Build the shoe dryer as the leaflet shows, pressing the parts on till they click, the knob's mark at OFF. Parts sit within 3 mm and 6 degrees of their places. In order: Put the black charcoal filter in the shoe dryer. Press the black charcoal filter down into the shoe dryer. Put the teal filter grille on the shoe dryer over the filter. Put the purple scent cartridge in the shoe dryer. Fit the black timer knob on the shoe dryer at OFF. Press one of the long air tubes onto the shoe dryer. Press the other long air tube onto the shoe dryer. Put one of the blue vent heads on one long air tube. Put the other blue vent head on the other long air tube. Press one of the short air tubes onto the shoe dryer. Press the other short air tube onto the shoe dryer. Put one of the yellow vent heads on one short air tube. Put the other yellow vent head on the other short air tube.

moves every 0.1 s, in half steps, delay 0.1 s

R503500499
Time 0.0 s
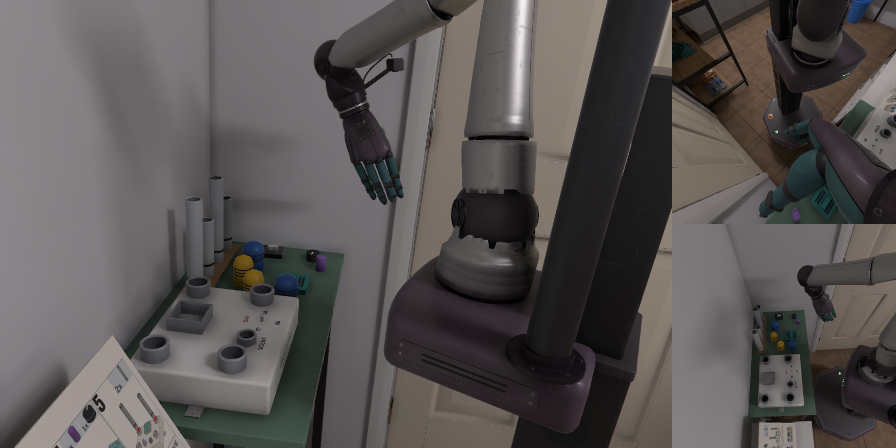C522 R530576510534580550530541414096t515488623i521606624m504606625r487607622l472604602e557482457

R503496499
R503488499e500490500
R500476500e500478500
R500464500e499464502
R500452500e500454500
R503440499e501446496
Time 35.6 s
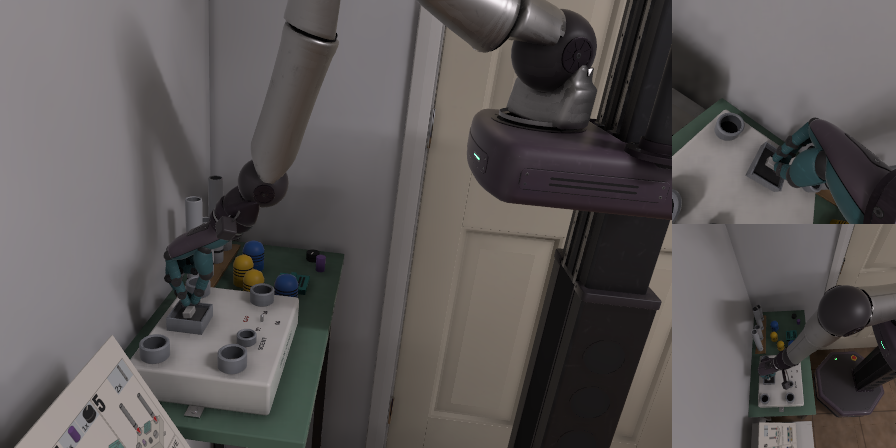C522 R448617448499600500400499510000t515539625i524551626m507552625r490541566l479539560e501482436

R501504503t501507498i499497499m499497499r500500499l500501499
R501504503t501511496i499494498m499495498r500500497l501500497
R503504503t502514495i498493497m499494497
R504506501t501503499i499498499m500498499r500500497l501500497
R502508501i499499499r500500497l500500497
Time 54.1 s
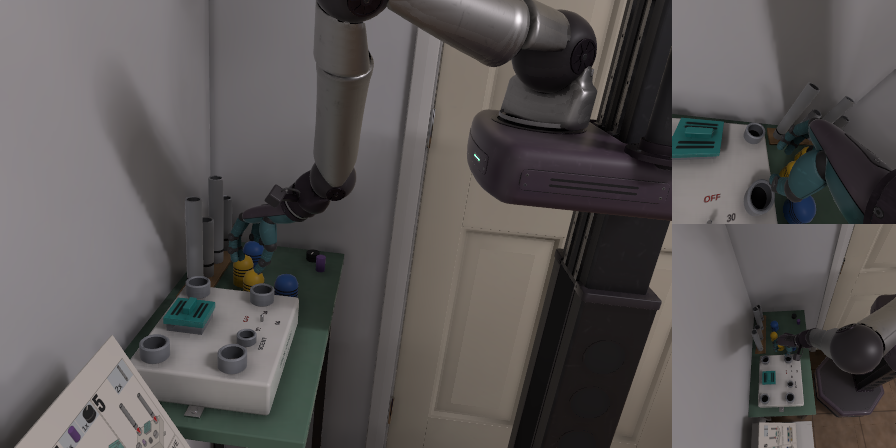C522 R469613477478597493422487562037t515521624i524573625m507573625r490540566l479540559e505492420

R564510581490546515500e475530540
R562510579490546515500e476530542
R562510579491546514500e476528553
R562510581489546513500e476526559
R562510581488544515500
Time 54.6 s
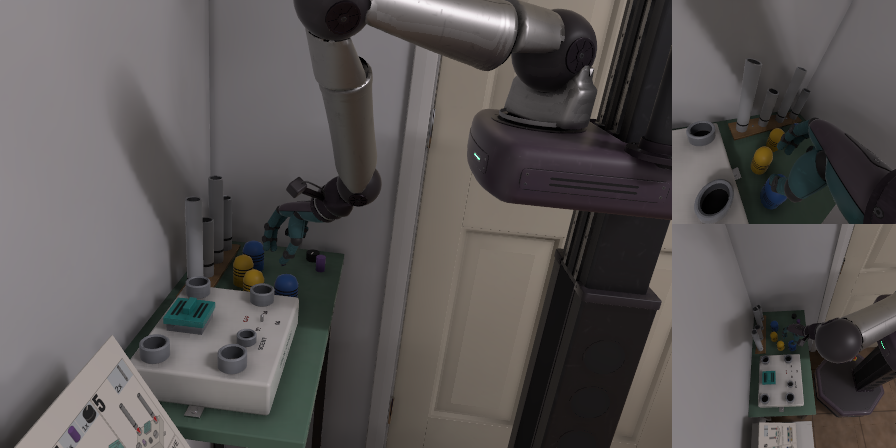C522 R481615493467594495447486584037t515521624i524573625m507573625r490540566l479540559e500498428

R564512581488544515500
R564512579490546515500
R564510579491546514500
R562510579491546514500e486518578
R562510579489546513500e490518579
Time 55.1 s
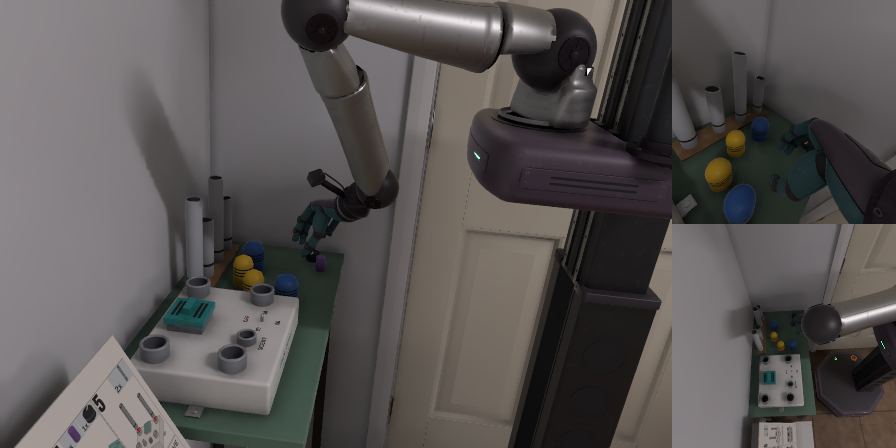C522 R492617510456590500477489597037t515521624i524573625m507573625r490540566l479540559e495503443

R561512578488546515500
R561510578488546515500
R559510575491544514500
R553508569491540512500
R546508555492532510500
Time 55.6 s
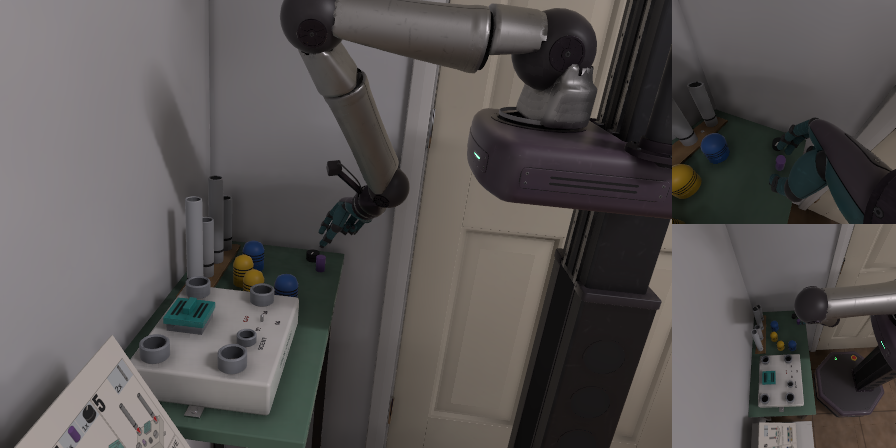C522 R504619526449586508509496599037t515521624i524573625m507573625r490540566l479540559e493505460

R532506540495524507500
R519502522
R509500510499506502500
hold
hold
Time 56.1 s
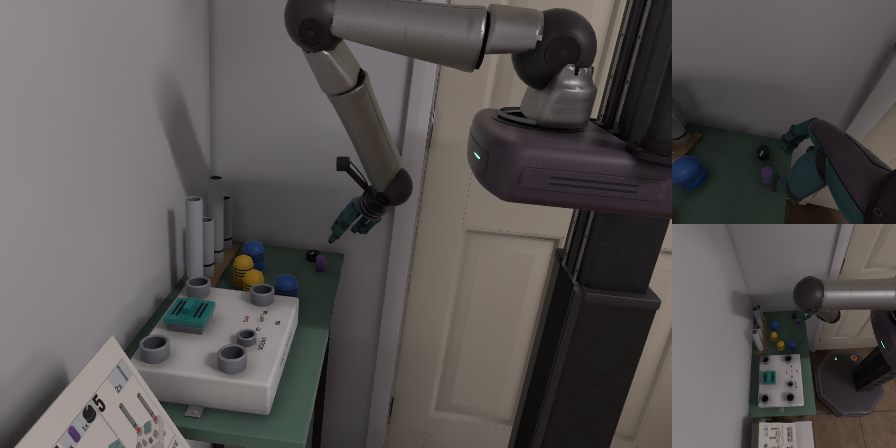C522 R508620532447584512522500597037t515521624i524573625m507573625r490540566l479540559e494506469

hold
hold
hold
R501500498
hold
